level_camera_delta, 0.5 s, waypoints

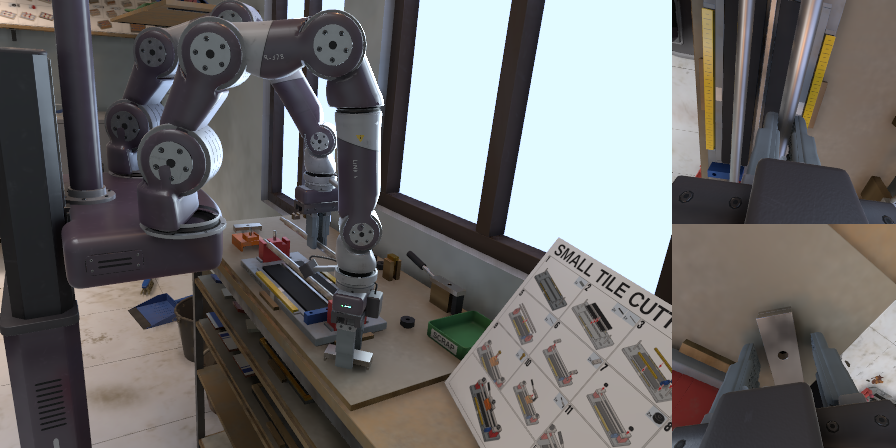R 52 465 746, -1 100 0, -28 0 -96, 52. L -18 369 1022, 0 100 1, 87 0 50, 13. Base. Camera 497, 2 30 95, 100 -6 0

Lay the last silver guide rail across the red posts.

R500500500 L499518480499500500487 B500500500
